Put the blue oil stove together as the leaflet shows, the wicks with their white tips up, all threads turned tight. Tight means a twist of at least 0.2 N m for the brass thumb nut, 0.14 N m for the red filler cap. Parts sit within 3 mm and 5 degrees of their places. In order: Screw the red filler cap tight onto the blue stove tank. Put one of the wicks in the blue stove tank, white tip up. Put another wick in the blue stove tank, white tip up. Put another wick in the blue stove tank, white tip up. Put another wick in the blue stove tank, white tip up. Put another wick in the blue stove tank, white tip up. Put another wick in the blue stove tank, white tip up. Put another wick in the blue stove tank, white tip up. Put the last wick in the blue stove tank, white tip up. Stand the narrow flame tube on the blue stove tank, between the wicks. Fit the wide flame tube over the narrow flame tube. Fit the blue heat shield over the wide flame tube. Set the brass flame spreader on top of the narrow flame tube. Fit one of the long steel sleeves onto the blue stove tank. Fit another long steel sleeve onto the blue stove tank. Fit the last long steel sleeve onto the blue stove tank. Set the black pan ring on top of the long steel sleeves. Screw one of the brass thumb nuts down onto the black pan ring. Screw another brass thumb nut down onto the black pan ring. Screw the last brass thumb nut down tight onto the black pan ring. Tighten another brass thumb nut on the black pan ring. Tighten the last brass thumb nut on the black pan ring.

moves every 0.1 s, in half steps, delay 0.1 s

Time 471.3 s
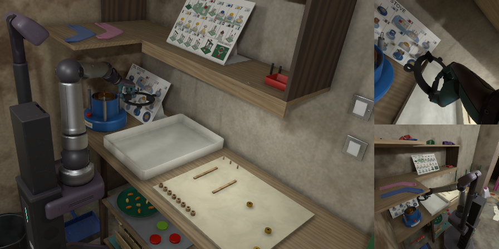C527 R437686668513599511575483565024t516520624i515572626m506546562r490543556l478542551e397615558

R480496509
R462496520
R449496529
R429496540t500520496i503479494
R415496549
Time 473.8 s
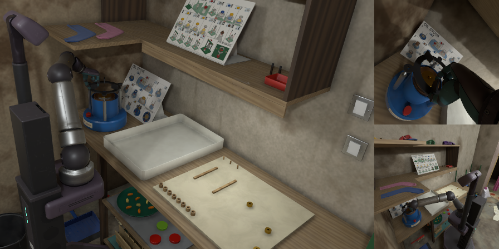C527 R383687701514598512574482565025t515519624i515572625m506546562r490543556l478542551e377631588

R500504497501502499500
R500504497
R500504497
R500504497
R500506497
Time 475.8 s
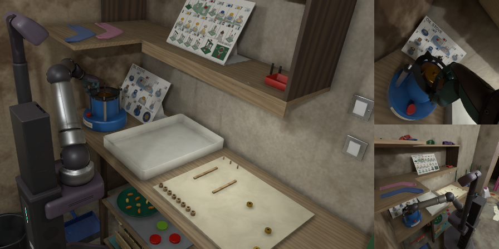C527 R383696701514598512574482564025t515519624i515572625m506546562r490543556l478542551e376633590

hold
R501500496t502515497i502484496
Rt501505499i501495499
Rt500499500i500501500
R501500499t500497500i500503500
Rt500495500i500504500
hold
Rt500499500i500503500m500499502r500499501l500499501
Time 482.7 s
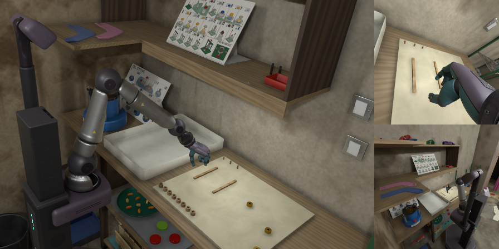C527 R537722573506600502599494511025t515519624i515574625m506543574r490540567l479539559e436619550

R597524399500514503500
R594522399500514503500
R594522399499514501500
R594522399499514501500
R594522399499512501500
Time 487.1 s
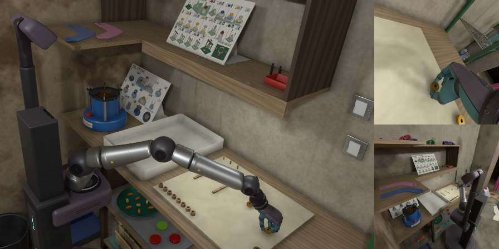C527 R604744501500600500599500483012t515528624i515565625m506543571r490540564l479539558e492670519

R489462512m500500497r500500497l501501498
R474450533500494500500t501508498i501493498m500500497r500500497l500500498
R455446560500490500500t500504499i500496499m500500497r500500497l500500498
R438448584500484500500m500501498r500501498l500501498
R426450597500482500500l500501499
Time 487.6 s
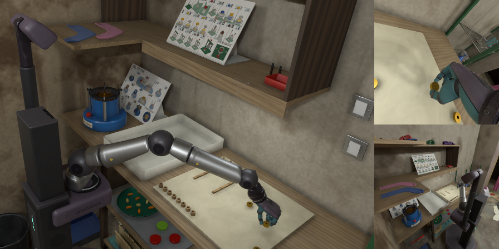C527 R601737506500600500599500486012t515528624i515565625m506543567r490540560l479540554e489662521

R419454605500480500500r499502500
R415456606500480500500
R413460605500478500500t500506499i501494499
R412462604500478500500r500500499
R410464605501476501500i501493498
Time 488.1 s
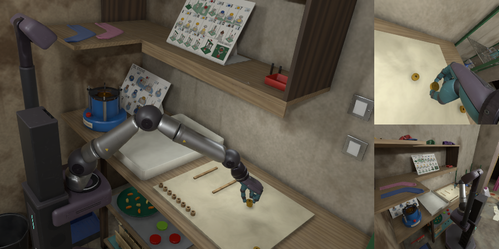C527 R584727527500600500600500500012t515528624i515565625m506544566r490542559l479541553e475641529

R410464605501476501500t501507499m500500499r500501499
R409464604501474501500t501508498i501492498r500501499l500501499
R407466602500474500500t501510498i501492498m500501498r500501498
R406466601500474500500l500501498
R406466601500472500500t501507498i501494498
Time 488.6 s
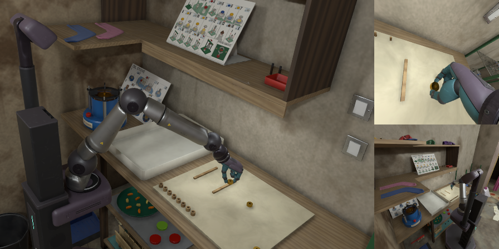C527 R565720550500600500598500518012t515528624i515565625m506545565r490542558l478541552e460628533

R404468600500472503500
R403468598500472503500t501505499i501494499m500499501l501499501
R403470598501472501500r500500501
R402468597500470500500t500504499i500495499
R402470597500470500500m500500502r500499502l500500501
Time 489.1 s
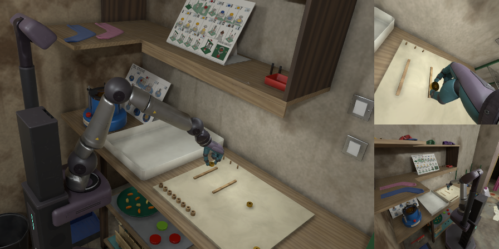C527 R545714572500600500593500538012t515528624i515565625m506544564r490542557l479541552e446621536

R400470596500470500500l500500502
R401470594501470501500
R400470593501468501500
R400470593501468501500
R397472593500468500500
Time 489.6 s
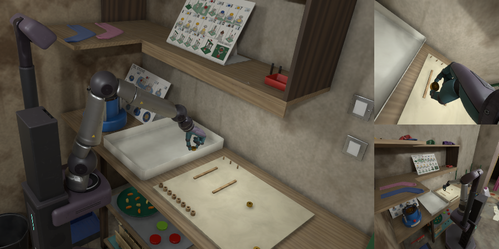C527 R524707592500600500582500558012t515527624i515565625m506544566r490541559l478541554e433616537

R397472590500470500500
R396472591500470500500
R396472589501470501500
R396472589501470501500
R396472589500470500500
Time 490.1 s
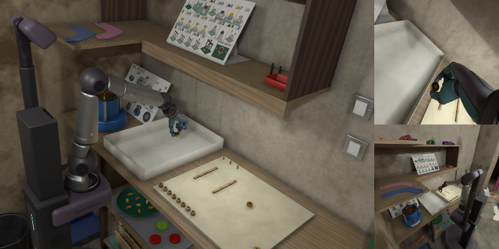C527 R502702612500600500566500575012t515527624i515565625m506544566r490541559l478541554e424615537

R394474587500470500500
R394474587500470500500
R393474586501470501500
R391474585501470501500
R390474583501472501500
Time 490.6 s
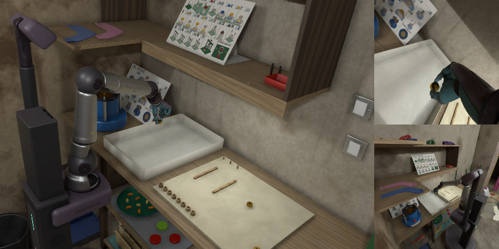C527 R480696632501600500548500588012t515527624i515565625m506544566r490541559l478541554e421614538

R388474582500472500500
R390476580500472500500
R390476580500472500500
R388478579501474501500
R385478579501474501500
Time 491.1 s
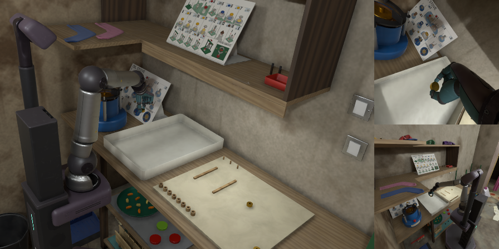C527 R456691650501600499529500596012t515527624i515565625m506544566r490541559l478541554e423615542

R387480578501476501500
R385480576500476500500e526514554
R384480575500478500500
R382480574500478500500
R384484572501480501500
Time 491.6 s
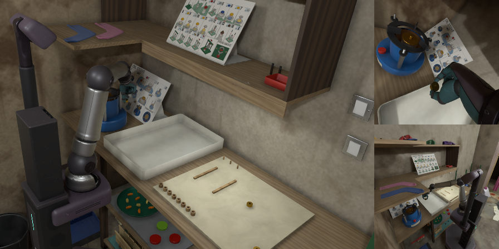C527 R431687667500600499511501599012t515527624i515565625m506544566r490541559l478541554e428617553

R382488571501480501500
R385494568501482501500
R397502557500484500500
R419512543500488500500
R450524524
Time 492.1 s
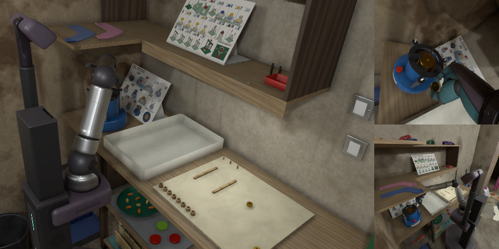C527 R407685683500600499496501600012t515527624i515565625m506544566r490541559l478541554e428623569

R475530509503496500500
R492522500
hold
hold
hold
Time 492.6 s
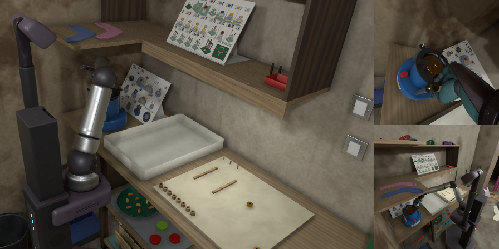C527 R400690686500600500493500600012t515527624i515565625m506544566r490541559l478541554e427625574

hold
hold
hold
R503498494
hold
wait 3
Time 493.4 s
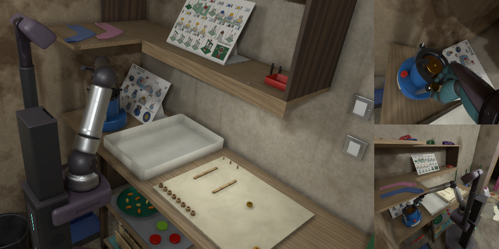C527 R400690686500600500493500600012t515527624i515565625m506544566r490541559l478541554e427625573

hold
R500498500
R501500501
R501506501
R501508499
R500512497
R500510497
R500512497
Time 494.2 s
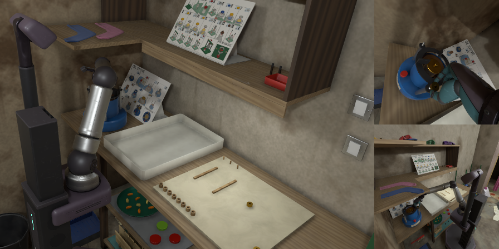C527 R401692686500600500493500600012t515527624i515565625m506544566r490541559l478541554e427625574

R500512497
R501512496
R501512496
R500510497
R500508497
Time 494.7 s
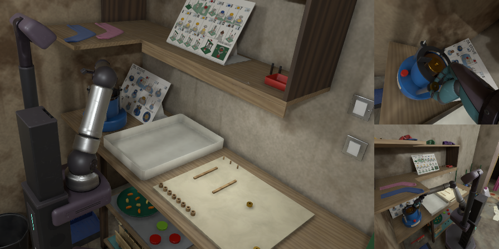C527 R401695686500600500493500600012t515528624i515566625m506544566r490541559l478541554e427625575

Rt499505499i501494498
R500498497t499507499i501493499l500500499
Ri501492498m500500499r500501499
Rm500500498r500501498
Rl501500499
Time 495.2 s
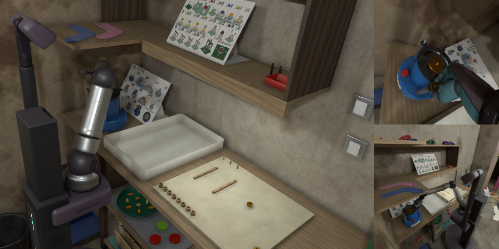C527 R401695686500600500493500600012t515528624i515565625m506544566r490542559l478541553e427625575

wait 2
R501498496t500505499i501495499
R503498491t500501500i500499500
R504496487t500499500i500501500
R502496483t500496500i500503500
R504496481t500493500i500503500m500500501r500500501l500500501
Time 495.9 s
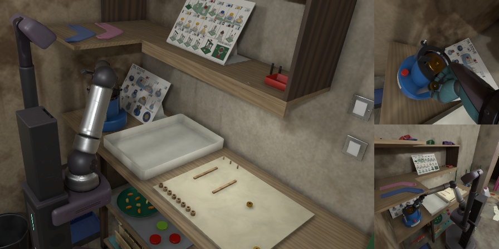C527 R401695686500600500493500600014t515527624i515569626m506544564r490542557l479541552e427625574

R505498483t500494500i500504499m500499505r500499502l500500503
R511498485t500496500i500502499m500500506r500497504l500499503
R514498488m500500506r500497504
R512496490m500500505r500498503l500500502
R512498490i500497500r500500502l500500502
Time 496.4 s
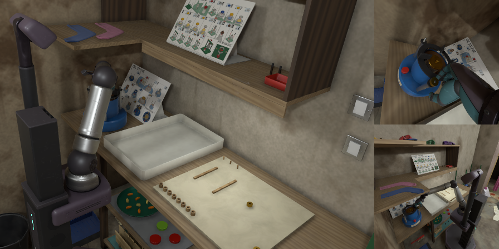C527 R403695683500600500493500600025t515520624i515577625m506544571r490539562l478540555e427624572

R511498488i500496500m500500502r500500502
R512498487i501494500r500500502l500500502
R509498487
R508498486i501493499r500501502l501499502
R505498483i501492499
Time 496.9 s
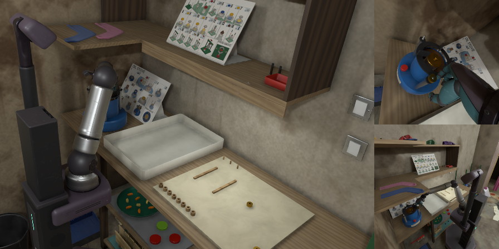C527 R405695682500600500493500600025t515520624i515577626m506544574r490539565l478540558e428623570

R504498481
R498498482
R495498482i500495500
R492498482
R492498482i501496500
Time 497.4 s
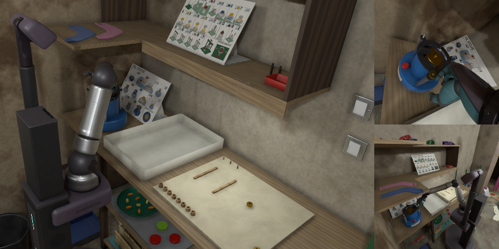C527 R406695678500600500493500600023t515520624i515572625m506544574r490540566l479539559e428622567

R490498485
R488498486i501499500
R488498489i500501500
R487498491i500502500
R486498492i500503500
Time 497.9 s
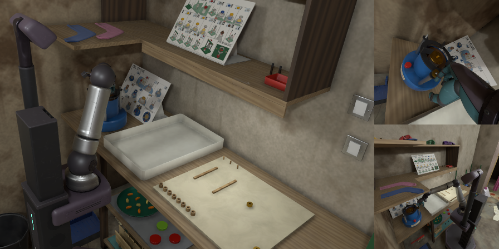C527 R404695676500600500493500600021t515520624i515569625m506543574r490540566l479539559e427621565

R483498495i500504500
R484498496i500505500
R486498498i499505501
R486500501i499506501
R486500503
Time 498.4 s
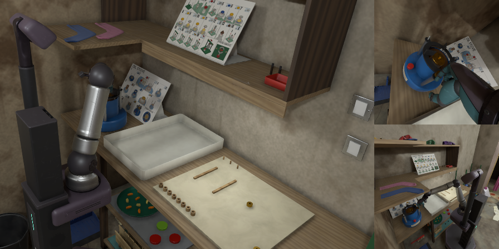C527 R401695675500600500493500600022t515520624i515570625m506544574r490540566l479539559e426620565

R486500506i500506501
R488500508i500507501
R490500510i500508501
R495498512
R496498513i499508500
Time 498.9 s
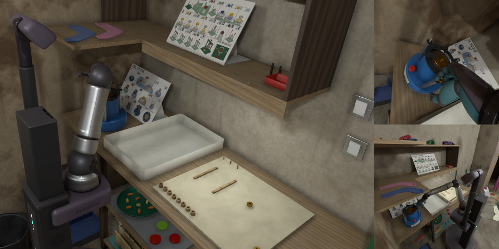C527 R398695677500600500493500600022t515520624i516572625m506544574r490540566l479539559e425621566

R499500513
R502500513
R506498514
R508498512
R509498511i499502500
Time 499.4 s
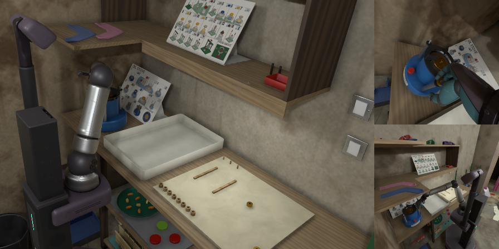C527 R397695680500600500493500600025t515520624i515576625m506544574r490540566l479539559e425622569

R510498510
R513498509i498501500
R516498507i498500500
R517498505i498499500
R517498502i499498500
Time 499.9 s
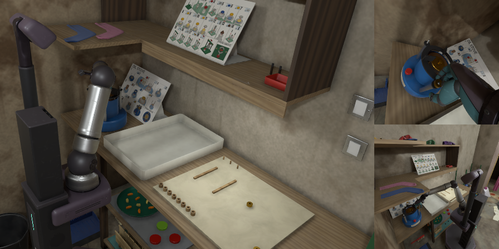C527 R399695682500600500492500600026t515520624i514578626m506544574r490540566l479539559e426623571

R518500501i500496500
R518500498i500495500
R518500495i500494500
R515498492
R515498490i500493499
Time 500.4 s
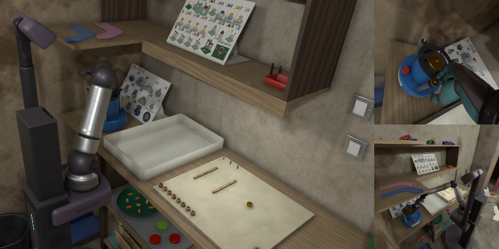C527 R402695683500600500493500600026t515520624i514577626m506544574r490540566l479539559e427624571

R514500488i501493499
R515500487i501492499
R509498484
R508498483i501492499
R504498481
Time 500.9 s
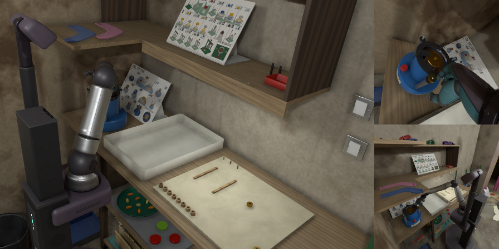C527 R405695681500600500493500600024t515520624i514575626m506544574r490540566l479539559e428623570

R504498481i502493499
R498498482
R495500482
R494500480
R492498482
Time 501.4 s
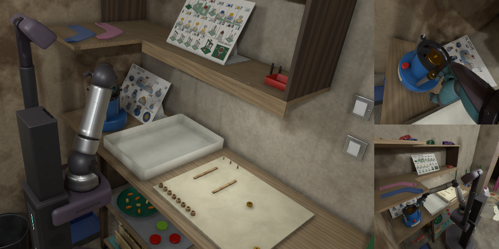C527 R406695678500600500493500600022t515520624i515571625m506543574r490540566l479539559e428622567

R490498485i500498500
R487498488i501500500
R488498489i499503501
R488498489i499505501
R486498492i499505501
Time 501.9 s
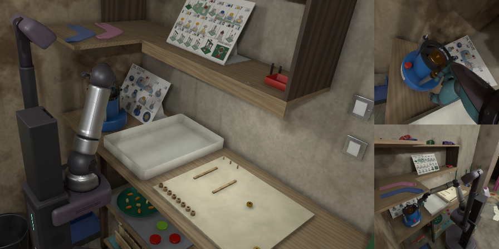C527 R404695676500600500493500600021t515520624i515570625m506543574r490540566l479539559e427621565

R483498495i500505500
R481500496
R482500499i500505500
R485500502i500506501
R486500503i500507501
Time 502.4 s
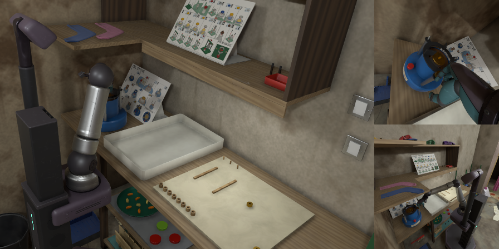C527 R401695675500600500493500600022t515520624i515570625m506544574r490540566l479539559e426620565

R486500506
R488500508i500508501
R493500510i500508501
R495498512i500508501
R496498513i499508500
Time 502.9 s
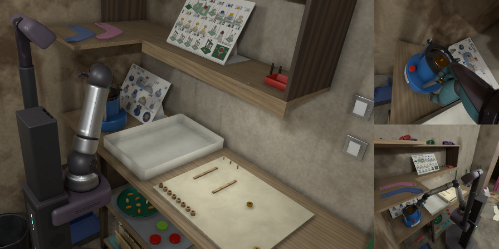C527 R398695677500600500493500600023t515520624i516573626m506544574r490540566l479539559e425621566

R499500513
R505500513
R508498512
R508498512i498503500
R509498511i498501500
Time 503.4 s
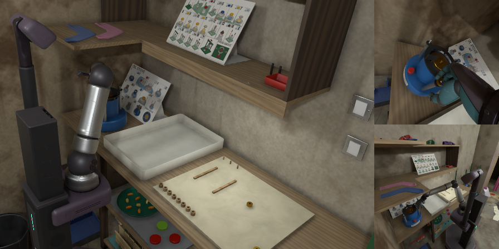C527 R397695680500600500492500600025t515520624i516577625m506544574r490540566l479539559e425622569

R512498511
R516498509i499500500
R517498508i499499500
R517498505i499498500
R517498502
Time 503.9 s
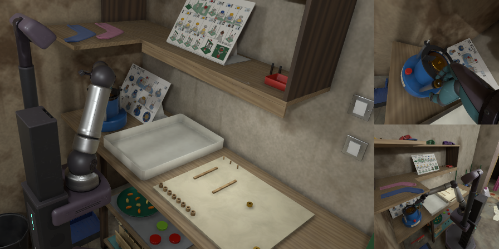C527 R399695682500600500492500600026t515520624i515578626m506544574r490540566l479539559e426623571

R520498499i500496500
R520498496i500495500
R518500495
R517500494i500493499
R517500491
